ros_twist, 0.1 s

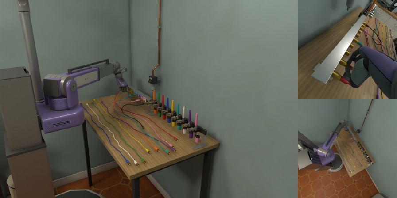R 633 371 70, 17 21 -96, 0 -98 -21, 0, tips 15 39 104, 19 57 103, 7 33 70, -8 29 64, -17 31 57. Base. Camera -190 -1332 742, 49 79 -36, 85 -53 0

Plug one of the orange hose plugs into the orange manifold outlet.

twist: {linear: {x: 0.004, y: 0.000, z: -0.003}, angular: {x: 0.00, y: 0.02, z: 0.00}}
gripper: {position: 0.000}
thumb: {thumb_x: 0.000, thumb_y: 0.000, thumb_z: 0.000}
index: {index_x: 0.000, index_y: 0.000, index_z: 0.000}
middle: {middle_x: 0.000, middle_y: 0.000, middle_z: 0.000}
ring: {ring_x: 0.000, ring_y: 0.000, ring_z: 0.000}
little: {little_x: 0.000, little_y: 0.000, little_z: 0.000}
cmd_vel: {linear: {x: 0.000, y: 0.000}, angular: {z: 0.00}}
